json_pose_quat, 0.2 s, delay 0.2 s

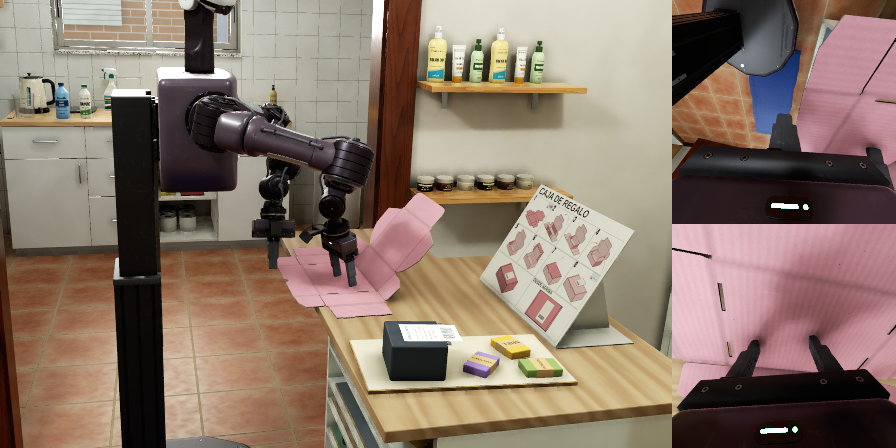R 412 -68 891, 21 6 -98, -27 96 0, 69. L 238 31 898, -5 -34 -94, 100 1 -6, 0. Base. Camera -72 -1845 1583, 24 93 -29, 97 -24 4
{"right": {"position": [0.412, -0.068, 0.891], "rotation": [0.107, -0.135, 0.985, 0.015], "gripper": 0.069}, "left": {"position": [0.238, 0.031, 0.898], "rotation": [0.102, 0.690, 0.702, -0.143], "gripper": 0.000}, "base": [0.000, 0.000, 0.000]}

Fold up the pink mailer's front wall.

{"right": {"position": [0.412, -0.068, 0.877], "rotation": [0.103, -0.135, 0.985, 0.015]}, "left": {"position": [0.242, 0.031, 0.897], "rotation": [0.100, 0.689, 0.703, -0.145]}}
